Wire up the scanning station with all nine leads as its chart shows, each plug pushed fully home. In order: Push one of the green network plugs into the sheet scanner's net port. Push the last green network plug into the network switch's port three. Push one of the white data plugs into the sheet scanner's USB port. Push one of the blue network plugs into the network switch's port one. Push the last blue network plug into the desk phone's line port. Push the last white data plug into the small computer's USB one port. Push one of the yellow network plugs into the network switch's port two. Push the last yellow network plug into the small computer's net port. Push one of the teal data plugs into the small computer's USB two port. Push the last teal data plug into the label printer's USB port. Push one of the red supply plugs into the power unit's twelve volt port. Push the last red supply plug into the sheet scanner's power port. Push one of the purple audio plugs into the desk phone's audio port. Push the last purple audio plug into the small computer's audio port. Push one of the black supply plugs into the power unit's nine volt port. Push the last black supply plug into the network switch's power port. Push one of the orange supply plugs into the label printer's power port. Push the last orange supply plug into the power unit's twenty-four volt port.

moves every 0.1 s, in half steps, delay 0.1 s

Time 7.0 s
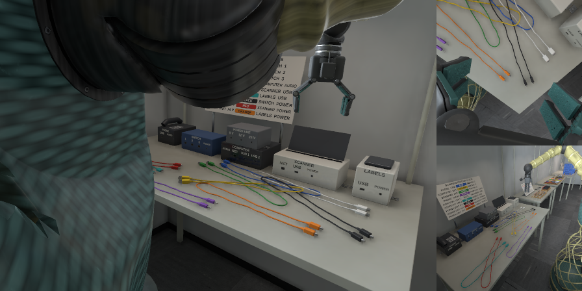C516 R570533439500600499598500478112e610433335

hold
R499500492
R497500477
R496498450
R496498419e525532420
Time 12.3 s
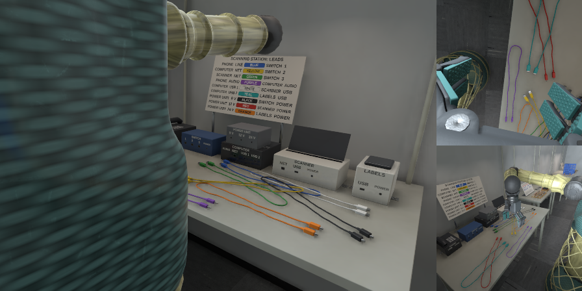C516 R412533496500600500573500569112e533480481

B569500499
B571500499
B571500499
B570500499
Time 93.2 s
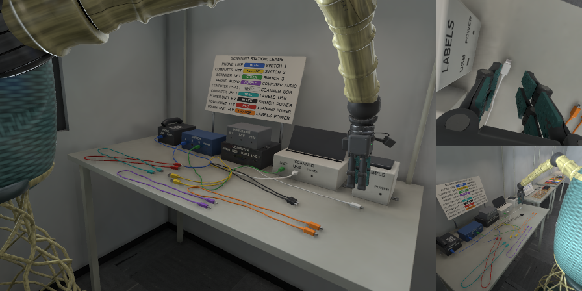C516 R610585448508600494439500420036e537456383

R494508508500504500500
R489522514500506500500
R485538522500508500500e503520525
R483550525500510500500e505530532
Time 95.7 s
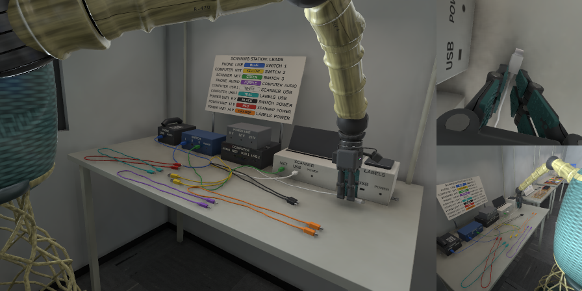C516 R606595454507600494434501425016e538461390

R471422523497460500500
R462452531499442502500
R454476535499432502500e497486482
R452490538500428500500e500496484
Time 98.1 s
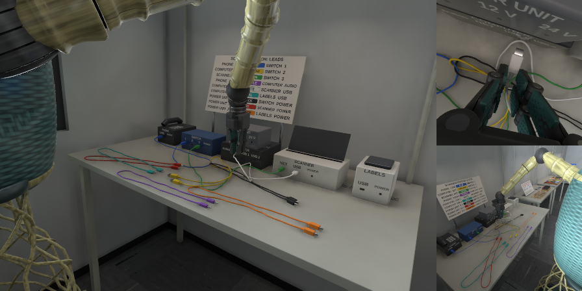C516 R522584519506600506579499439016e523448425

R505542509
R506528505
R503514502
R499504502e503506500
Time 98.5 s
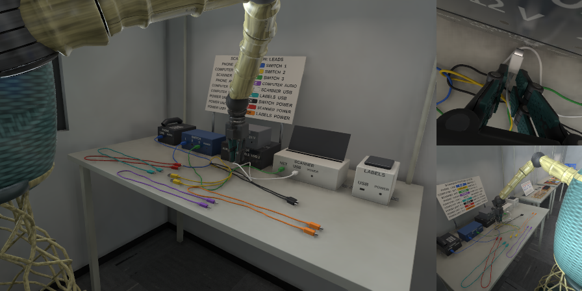C516 R523594522505600507579500439016e523454430

hold
hold
hold
hold
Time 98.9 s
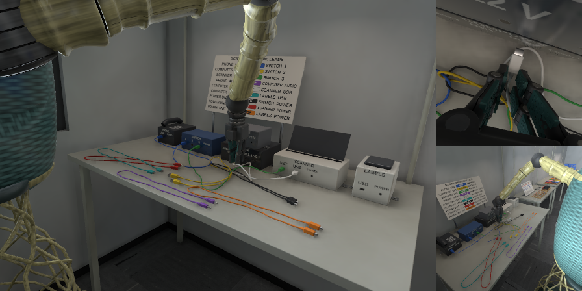C516 R523594522505600507579500439016e524455430

R502500501
R505500504
R508500506
R507500508
R505500509501500498500
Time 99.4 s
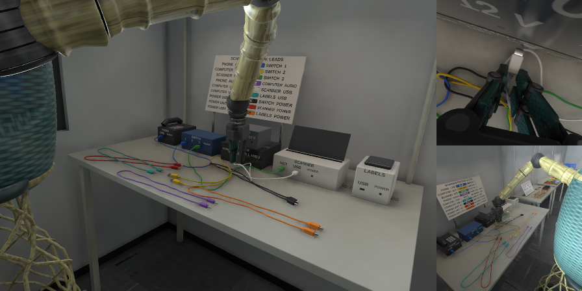C516 R524594523505600507579500439016e524456430

R505500509502500497500
R507500511505500497500
R508500512
R510500513504500498500
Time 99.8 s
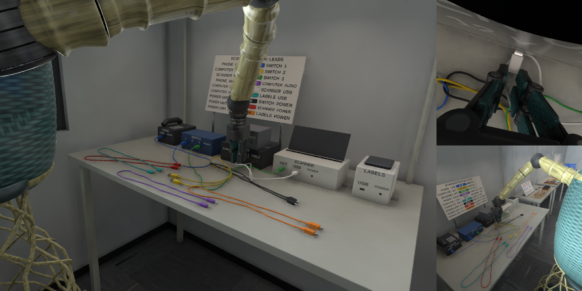C516 R525595524507599508579500439016e523456431

R512500514
R510498513
R507498508
R505498504
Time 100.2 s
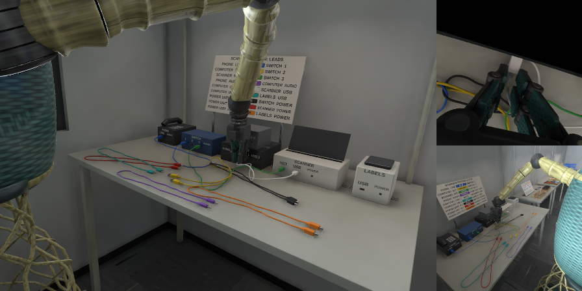C516 R526595525507599509579500439016e523457432

R502498501
R500498500
hold
hold
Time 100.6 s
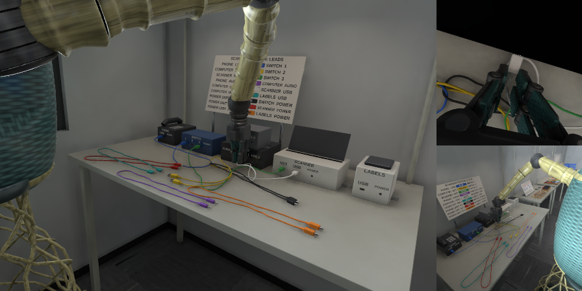C516 R526595525507599509579500439016e523456432

hold
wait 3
R502498501501500498520
hold
hold
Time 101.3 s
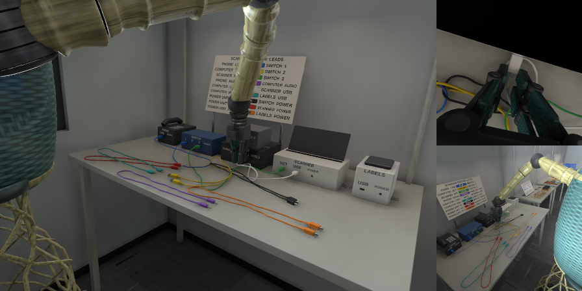C516 R526595525507599510579500439021e523456432

hold
R498498499
R498486499e503494490
R494472495e502484484
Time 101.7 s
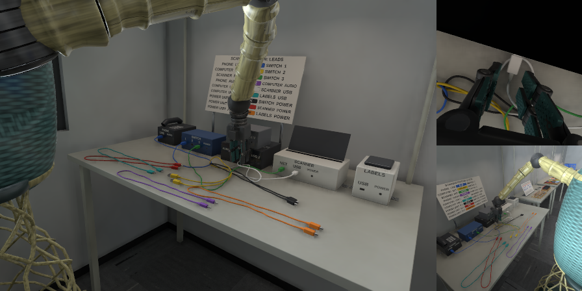C516 R526594525508599510579500439036e523455432

R482462481500498500500e500468477
R466458465500492500500e499458469
R444464455497472500500e501462463
R428476453496450502500e506476464
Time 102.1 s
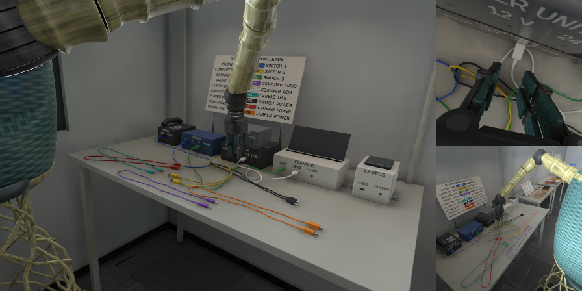C516 R521586520507599511582500443036e523449427

R423490459493436502500e510492472
R422498466493430502500e509502482
R422502469494428501500e507506488
R422502469494428501500e505506494
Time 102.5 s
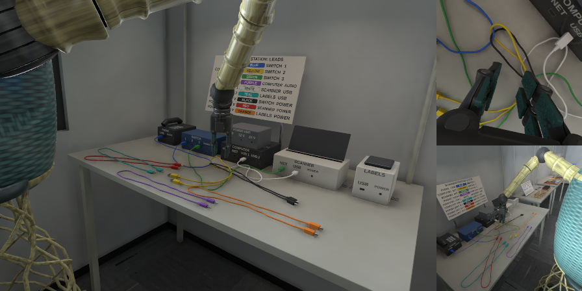C516 R504584512502600509599500488036e524446421

R421500468494428501500e502506501
R421500468493428499500e499500504
R422500469494428498500e496500512
R424500470494430498500e492498517
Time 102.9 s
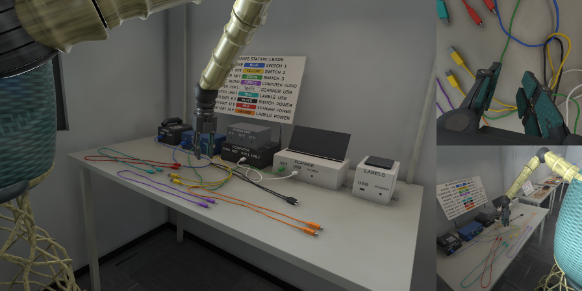C516 R487584505499600505591499541036e525446420

R428502471494434498500e491500521
R433502472497438498500
R443500478498448499500
R457498484498460499500
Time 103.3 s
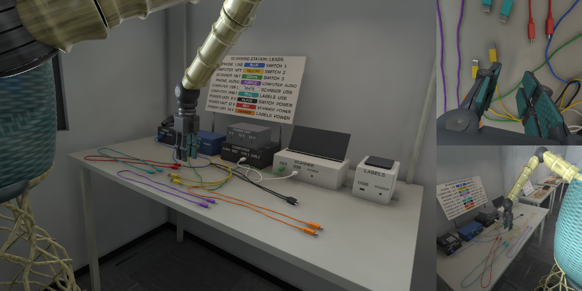C516 R473585498499600501561499579036e522445425

R473498489498474499500e494500511
R483500492498484499500e499504504
Re500506503
hold
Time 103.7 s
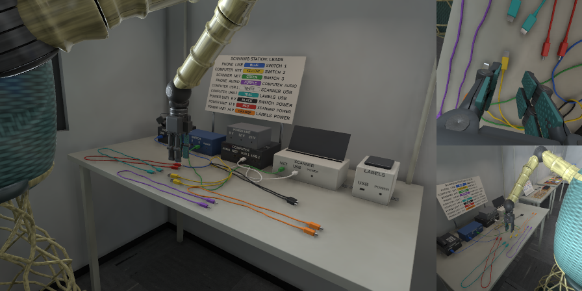C516 R467584496500600500546500589036e521444427

R499500502
hold
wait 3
R501500498
hold
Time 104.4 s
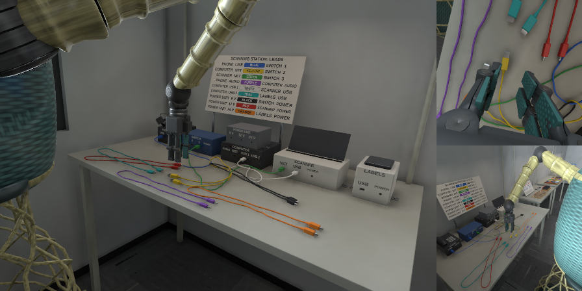C516 R467584496500600500546500589036e521445428

hold
R500502500500500500492
R500510497500496500500
R501524493500492500500
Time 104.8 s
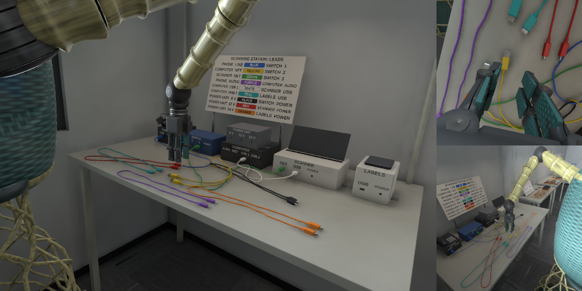C516 R467585496500600500546500589032e521445427

R502540488500488500500
R503552487500486500500
R502550488500490500500e506530512
R501540493500494500500e505528509
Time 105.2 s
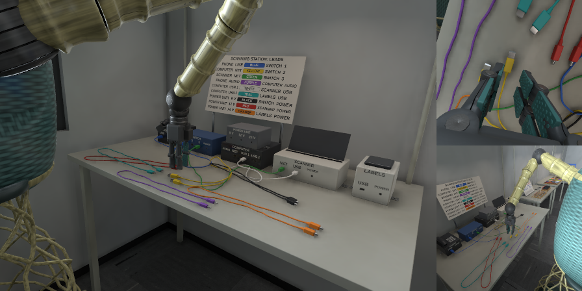C516 R468593494500600500539500592028e521449430

R500532497e504526511
R498530499
R499526502
R499518502
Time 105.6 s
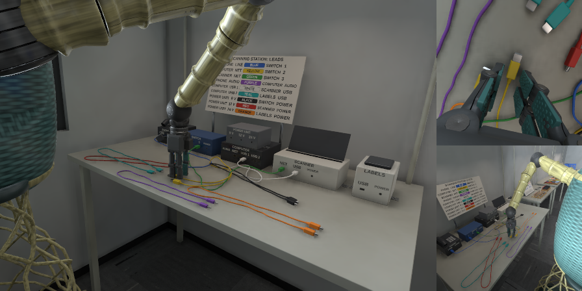C516 R468601493500600500536500593028e522455433

R500508500
hold
hold
R500508500500500500490
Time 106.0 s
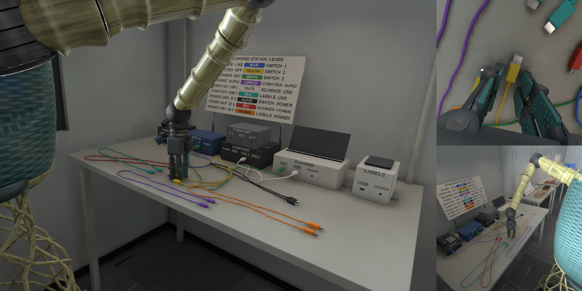C516 R468602493500600500536500593028e522456434

R500508500500500500490
R500508500502500501490
R500508500502500501491
R500508500500500500491
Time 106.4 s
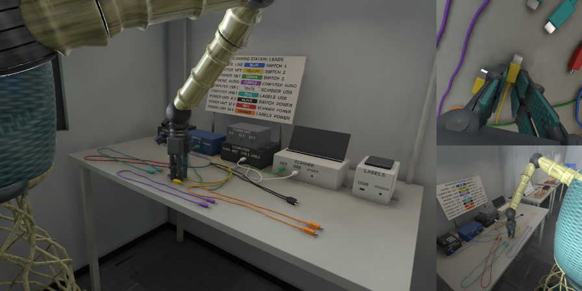C516 R468602493500600500536500593018e522456434

R502508501500500500493
R502500501502500501493
R502490501502500501493
R500464500e501478483
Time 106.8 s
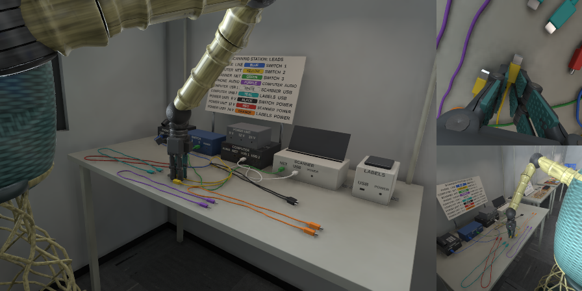C516 R468602493500600500537500593013e522456434

R500434500e499456469
R497416513498510499500e494448472
R495414539498528499500e486452489
R493432566500548500500e478468515
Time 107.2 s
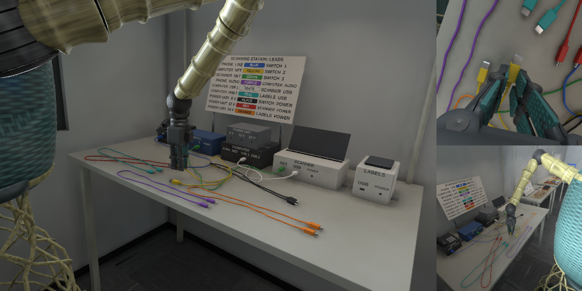C516 R468590494500600500539500592013e522448428

R492462588499562502500
R490486597499568502500
R491498598500568500500e462506567
R491498598501570498500e462510564
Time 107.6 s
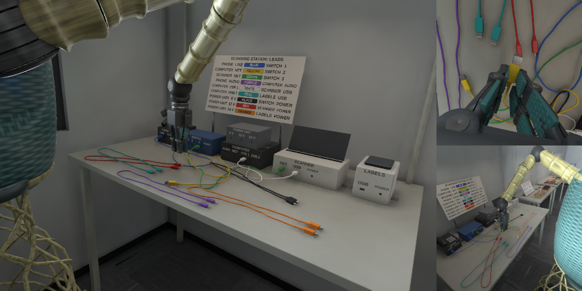C516 R466581511500600499574501568013e515444436

R491498595503570500500e460510563
R491500595502570501500e457510563
R491500598500570500500e453512565
R491500598501568498500e452516564
